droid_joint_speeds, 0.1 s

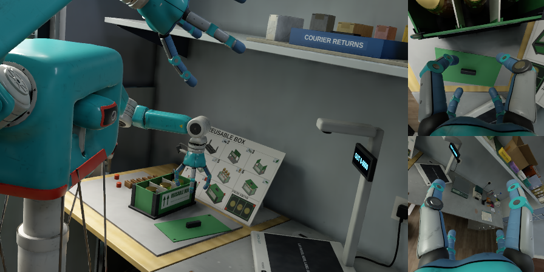R joints 44 90 10 120 104 -68 112, 409 -304 695, 75 51 -43, 54 -84 -4, 126, tips 0 -73 123, 72 0 123, 0 72 123, -72 0 123. L joints -7 55 -1 107 -126 93 110, 305 502 143, 0 1 -100, -12 99 1, 86, tips 0 53 123, 47 0 123, 0 -47 123, -46 0 123. Torso joints 550. Base. Camera 486 -1010 730, -10 96 -26, 98 14 12

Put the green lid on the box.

[0.01, 0.01, 0.00, 0.01, 0.00, 0.00, 0.02, 0.00, 0.000, 0.000, 0.000, 0.000, 0.000, 0.000, 0.000, 0.000, 0.000, 0.000, 0.000, 0.000, 0.25, -0.26, -0.46, -0.13, -0.27, -0.22, -0.24, 0.45, 0.000, -0.027, -0.001, -0.036, 0.000, 0.000, 0.000, 0.036, -0.001, 0.039, 0.000, 0.000, 0.000, 0.000, 0.000, 0.00]
